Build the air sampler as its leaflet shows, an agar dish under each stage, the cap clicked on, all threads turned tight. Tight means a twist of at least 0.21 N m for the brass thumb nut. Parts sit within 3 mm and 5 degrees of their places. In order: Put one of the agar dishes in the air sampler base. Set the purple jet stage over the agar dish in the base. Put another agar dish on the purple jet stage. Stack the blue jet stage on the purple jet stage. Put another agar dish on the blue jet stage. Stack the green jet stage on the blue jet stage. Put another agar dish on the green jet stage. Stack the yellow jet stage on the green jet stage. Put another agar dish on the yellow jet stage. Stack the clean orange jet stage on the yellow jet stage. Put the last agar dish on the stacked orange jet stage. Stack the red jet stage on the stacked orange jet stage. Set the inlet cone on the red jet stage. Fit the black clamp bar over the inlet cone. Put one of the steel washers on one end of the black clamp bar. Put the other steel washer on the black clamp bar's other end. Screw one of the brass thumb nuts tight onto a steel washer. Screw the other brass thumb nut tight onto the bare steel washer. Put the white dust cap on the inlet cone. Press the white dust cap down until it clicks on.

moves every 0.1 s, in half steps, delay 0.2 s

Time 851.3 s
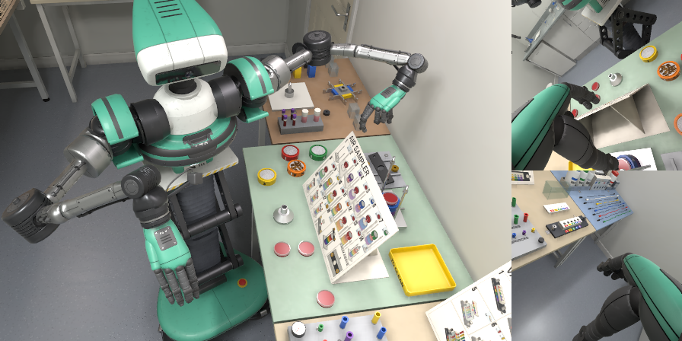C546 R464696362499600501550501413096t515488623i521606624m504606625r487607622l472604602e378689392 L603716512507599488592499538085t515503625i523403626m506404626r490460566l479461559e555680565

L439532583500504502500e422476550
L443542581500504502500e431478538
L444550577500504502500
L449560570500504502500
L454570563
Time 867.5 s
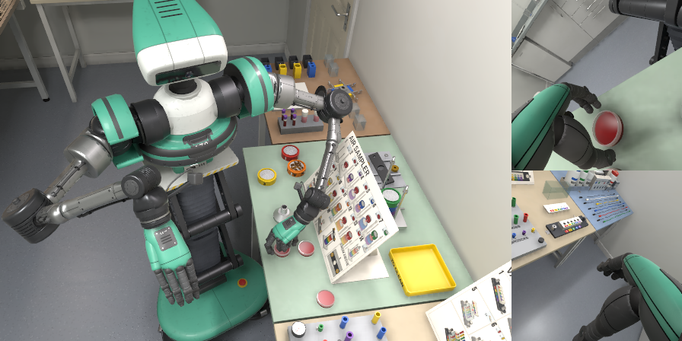C546 R464697361499600501550501413096t515488623i521606624m504606625r487607622l472604602e378689392 L529791441505599487594500534066t515494624i524413625m506413625r490460566l479461559e569712527

hold
L500500500
hold
Lt500497500i500503500m500503500
Lt500495500i500505500m500505500
Lt500495500i500505500
Lt500495500i500505500m500505500
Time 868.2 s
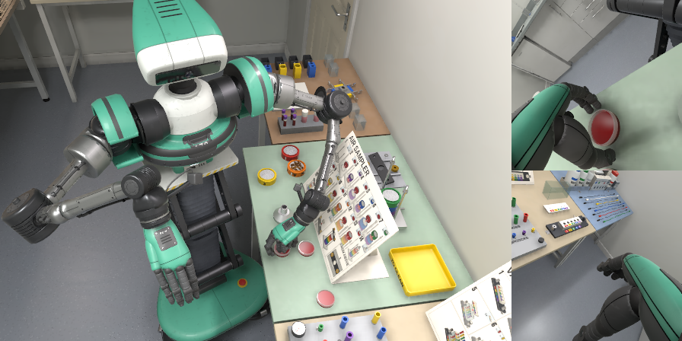C546 R464696361499600501550501413096t515488623i521606624m504606625r487607622l472604602e378689392 L529793441505599487594500534063t515492624i524415625m506415625r490460566l479461559e569712527

Lt500496500i500505500m500505500
Lt500496500i500505500m500505500
Lt500501500i500501500m500504500
Li500499500m500505500
Lt500496500i500502500m500501500
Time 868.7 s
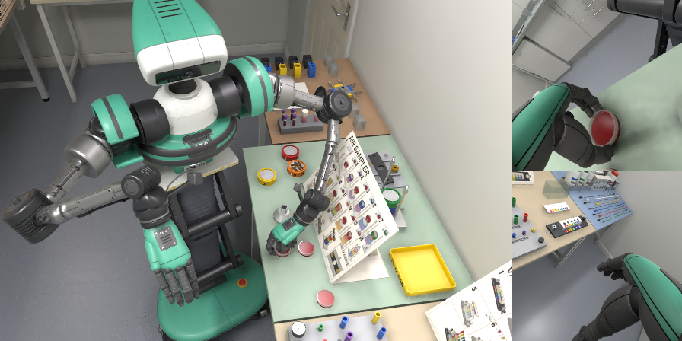C546 R464696361499600501550501413096t515488623i521606624m504606625r487607622l472604602e378689392 L529793441505599487594500534051t515488624i524421625m506423625r490460566l479461559e569712527

Lt500489499i500505499m500501499r500499498l500500498
Lt501484498i499507499m500503499r500500497
Lm500505499r500500497l501500497
L500496500i499508500m500507499r500500497
L500476500r500500497l501499498
L500452500i499509499r500500497l500500498
